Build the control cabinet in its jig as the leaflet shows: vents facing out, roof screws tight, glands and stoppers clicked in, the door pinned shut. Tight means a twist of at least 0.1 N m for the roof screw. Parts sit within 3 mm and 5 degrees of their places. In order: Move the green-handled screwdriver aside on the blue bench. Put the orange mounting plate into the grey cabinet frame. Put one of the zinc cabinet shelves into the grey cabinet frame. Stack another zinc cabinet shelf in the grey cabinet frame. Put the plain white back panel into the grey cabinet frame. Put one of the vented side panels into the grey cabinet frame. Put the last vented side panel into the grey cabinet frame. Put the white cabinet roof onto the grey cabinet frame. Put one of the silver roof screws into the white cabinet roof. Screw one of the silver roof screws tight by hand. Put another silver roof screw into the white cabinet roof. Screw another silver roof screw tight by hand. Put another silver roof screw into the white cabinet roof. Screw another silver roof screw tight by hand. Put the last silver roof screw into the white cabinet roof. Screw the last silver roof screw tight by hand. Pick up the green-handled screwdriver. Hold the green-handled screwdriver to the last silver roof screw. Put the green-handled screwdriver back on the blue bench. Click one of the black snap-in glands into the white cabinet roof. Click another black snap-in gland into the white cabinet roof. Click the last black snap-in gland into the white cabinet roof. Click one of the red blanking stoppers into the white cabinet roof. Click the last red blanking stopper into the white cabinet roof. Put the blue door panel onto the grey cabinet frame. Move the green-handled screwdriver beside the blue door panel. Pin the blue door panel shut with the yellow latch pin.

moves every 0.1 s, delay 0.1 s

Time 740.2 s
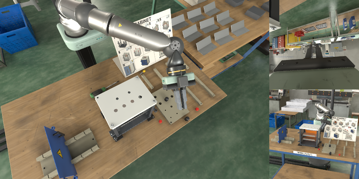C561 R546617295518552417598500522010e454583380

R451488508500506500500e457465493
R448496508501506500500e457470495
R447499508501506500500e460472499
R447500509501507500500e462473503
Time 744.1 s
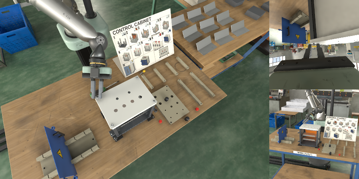C561 R462628308497552415600500497018e395546387

R500500501506500500500
R500501501512501500504
R499501501519501500500e491501500
R499501502524501499500
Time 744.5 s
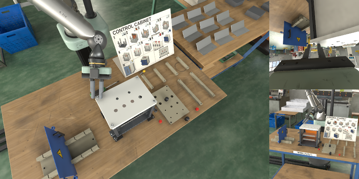C561 R462629309497566425600501496022e393546387

R500500503526500498500
R502500503527500499500e490518483
R501502502528501499500
R500503501528501499505
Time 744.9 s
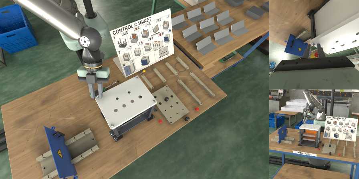C561 R462628310498588453600500495022e389550383

R500502501527500499500
R500501501525500499497
R500501500520500500500
R501500501514500500500
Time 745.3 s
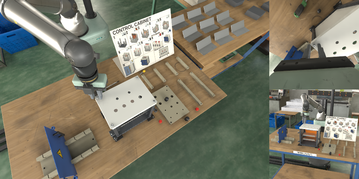C561 R462629310500600494600500495024e393565371

hold
R499501500
R499501500500500500500
hold
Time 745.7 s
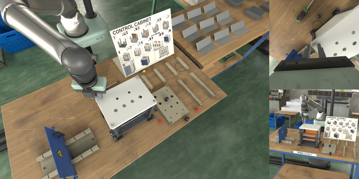C561 R462629310500600500600500495024e394567370

hold
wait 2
R500501500
R500502500500501501477
hold
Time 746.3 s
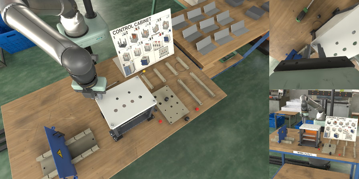C561 R462630310500600500600500494018e394567370

R500501500500500500500
hold
R500501500500504500500
R500501500500525500500e501498501
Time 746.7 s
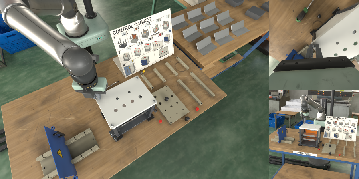C561 R462630310500600500600500491010e394567370

R500501500500547500500
R500501500500557500500
R500501500500558500500e507490507
R501501500500558500500
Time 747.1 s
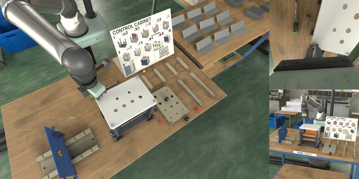C561 R462630310500600500572500430010e396564372

R501501499500559500500
R501501499500559500500e508490507
R501501499499558500500
R501501499499558500500
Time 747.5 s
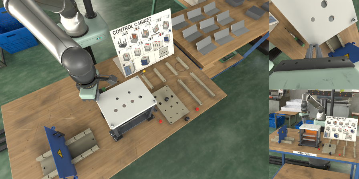C561 R462630311500600500479500402010e401558376

R501501499500559500500e510492507
R501501498500559500500
R501501498499558500500
R501501498499558500500e511493507
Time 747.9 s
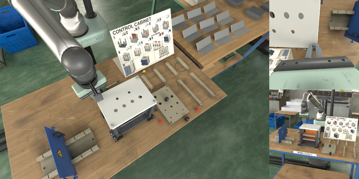C561 R462630311500600501411500455010e406554379

R501501498499559500500
R500501498499559500500
R500501498499559500500
R500501498500559501500e511496505
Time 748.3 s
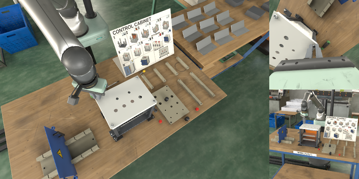C561 R462630311500600500410500543010e411551382

R500501498500558501500
R499501498499558500500
R499501498499558500500
R499501499499559501500e511498506
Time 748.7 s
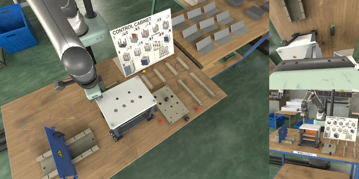C561 R463630311500600501466500594010e415549384

R499501499499559501500
R499501499500558500500
R499501499500554501500
R499501499500534501500
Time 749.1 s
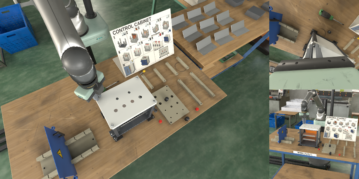C561 R462630310500600500552499586010e420548387

hold
hold
R499501500499500500500
hold
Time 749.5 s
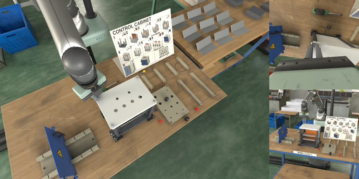C561 R462630310500600500567500574010e422548388

hold
R499501500500500501515
R499501500500500501507
hold
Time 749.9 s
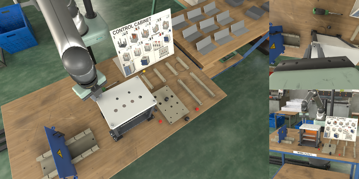C561 R462630310500600500568500573017e422548388

hold
R501500500500495500506
R500500500500475500500
R500500500501453500500e488502493
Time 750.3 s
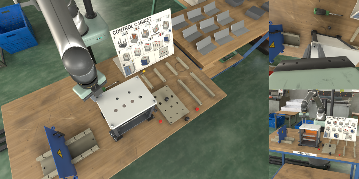C561 R462630310500600500554500584023e421548388

R500500500501443500500
R500500499500442500500
R500500500500442500500
R500500500500441500500e486505493
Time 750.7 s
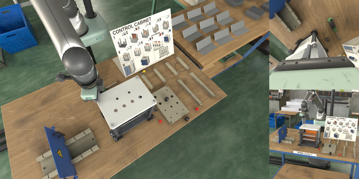C561 R462630310500600500481500598023e417549385

R500500500500441500500
R500500500501442500500
R500500500501442500500
R500500500500442500500e487506492
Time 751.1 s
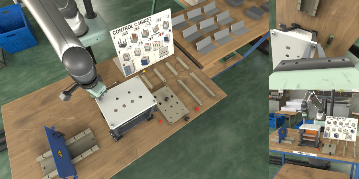C561 R462630310500600500411500546023e412551383

R500500500500441500500
R500500500500441500500
R500500500500442500500
R500500500500442500500e488509491
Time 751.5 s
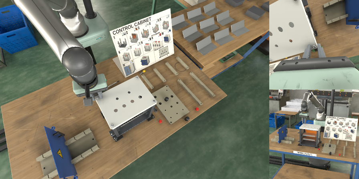C561 R462630310500600500414500449023e406554379

R500500500501441500500
R499501500501442500500
R500500501500442500500e489509492
R500500500499441500500
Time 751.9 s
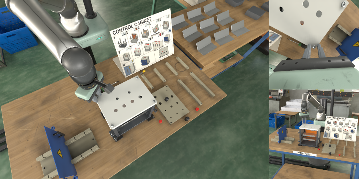C561 R462630310500600500475500403023e402557376

R500500499500441500500
R501500500500442500500e492512492
R500500500500442500500
R499500500500441500500
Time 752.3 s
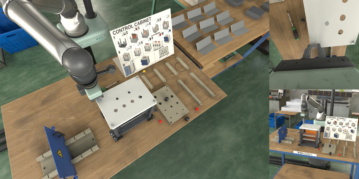C561 R462630310500600500560500420023e397562373

R500500501500441500500e492512492
R501500500500446500500
R500500500500467500500
R500500500500488500478
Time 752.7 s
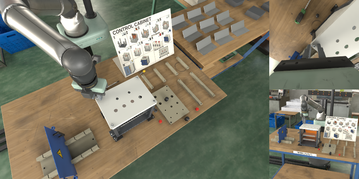C561 R462630310500600500600500493023e394567370

hold
hold
hold
R500500500500505500500
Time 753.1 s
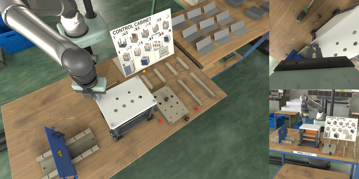C561 R462630310500600500600500495010e394567369

R500500500500525500500
R500501500500547500500e505492504
R500501500500557500500
R500501500500558500500
